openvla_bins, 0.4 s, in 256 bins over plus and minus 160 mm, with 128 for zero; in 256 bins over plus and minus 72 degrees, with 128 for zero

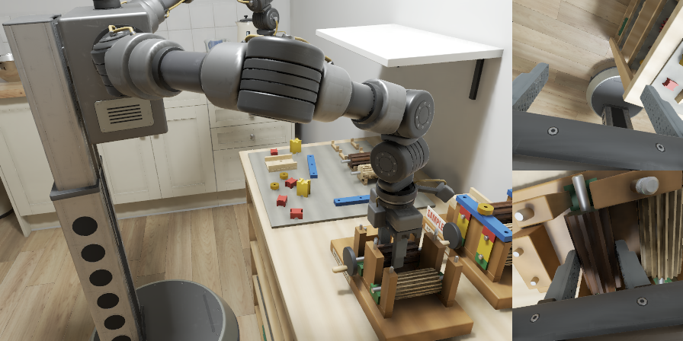R 261 159 744, 9 88 47, 17 45 -88, 43. L 44 -348 1437, 5 89 46, 31 43 -85, 110. Base. Camera 575, -5 -89 -46

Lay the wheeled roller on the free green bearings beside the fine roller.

128 133 131 128 128 128 76 128 128 128 128 128 128 255 128 128 128
